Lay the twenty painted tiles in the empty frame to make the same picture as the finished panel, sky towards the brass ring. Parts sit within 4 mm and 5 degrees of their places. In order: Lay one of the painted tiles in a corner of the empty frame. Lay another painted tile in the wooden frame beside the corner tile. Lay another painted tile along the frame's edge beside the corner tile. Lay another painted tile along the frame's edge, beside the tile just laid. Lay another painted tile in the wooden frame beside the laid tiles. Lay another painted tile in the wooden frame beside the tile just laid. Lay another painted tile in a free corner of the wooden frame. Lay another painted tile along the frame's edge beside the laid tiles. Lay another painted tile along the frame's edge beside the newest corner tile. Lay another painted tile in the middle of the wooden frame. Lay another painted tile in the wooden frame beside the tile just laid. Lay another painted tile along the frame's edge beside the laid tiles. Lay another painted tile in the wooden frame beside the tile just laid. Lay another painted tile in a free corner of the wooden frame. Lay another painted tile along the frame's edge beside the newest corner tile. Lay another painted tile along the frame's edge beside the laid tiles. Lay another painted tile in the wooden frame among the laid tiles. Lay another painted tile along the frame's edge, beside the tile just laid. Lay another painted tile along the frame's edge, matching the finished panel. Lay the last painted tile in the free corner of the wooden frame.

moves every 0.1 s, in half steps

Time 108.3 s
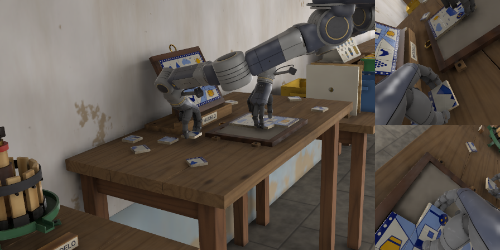C516 R566617679511598515444519419069t515505624i524589625m507589625r490541565l479539560e636555739 L498617655500600500449500414049t515486624i524422625m506422625r490459557l479460552e529552575

R516464510500510503500m499498500 L577462549500506500500e494486499
R534466530498522501500 L591476560500506500500e496494511
R557478552497538500500m499500500 L598486565500506500500t502472494r500499499l500499499e496498521
R577494572500554500500m501500500 L597496564500506500500t502473494i499512498m500514496e497502528
R591500583500564500500 L588504556500506500500t502473495e498506532
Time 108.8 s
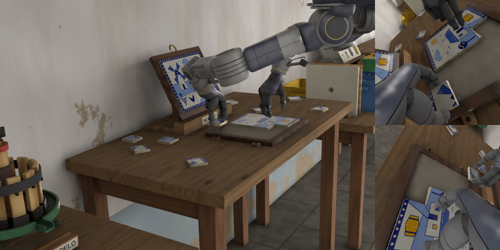C516 R581611692514598510419517444068t515505624i523588625m506588625r490541565l479539560e656553743 L523613672500600500445500417049t515486624i524422625m507422625r490457556l478458551e528550578

R596500589500568500500 L572510545m499513497e499508534
R598500591500568497500 L549516530502502499500e501510527
R598500591500568497500 L529518518502502499500
R599500593500570500500 L513514507
R600500591501570504500
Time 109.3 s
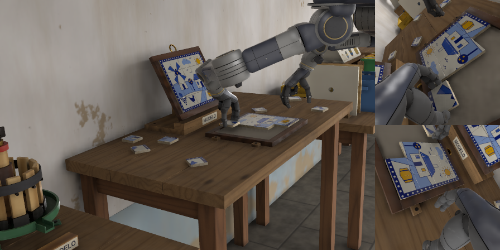C516 R608611718516599498402516507068t515505624i523588625m507588625r490541565l479539560e699552731 L533617678500600500443500418049t515486624i524422625m506422625r490457556l478458551e528552584

R603502592503568508500e617464410
R602506590504568512500e595414430
R589512580508562514500e557364472
R575516566510550513500e518364501
R552518543507534512500e499412506
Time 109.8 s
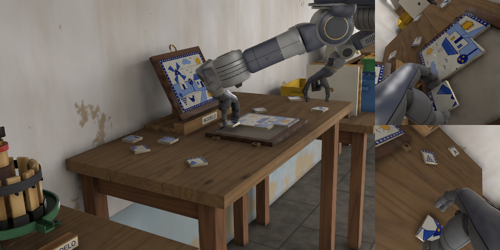C516 R632615740503600499419503559068t515505624i523588625m507588625r490541565l479539560e720527716 L533617678500600500443500418049t515486624i524422625m506422625r490457556l478458551e528552584

R531518524505522509500e495464504
R515512509e498490504
R504502502501504502500e495502504
Re497504502
hold
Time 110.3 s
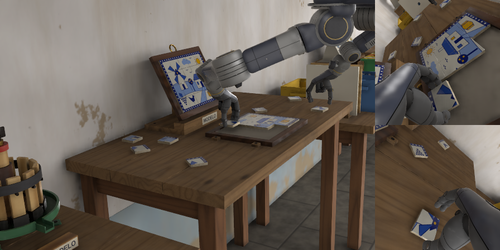C516 R635617742500600500424500565068t515505624i523588625m507588625r490541565l479539560e720522716 L533617678500600500443500418049t515486624i524422625m506422625r490457556l478458551e528552584

hold
hold
R499498496
L501500494
hold
hold
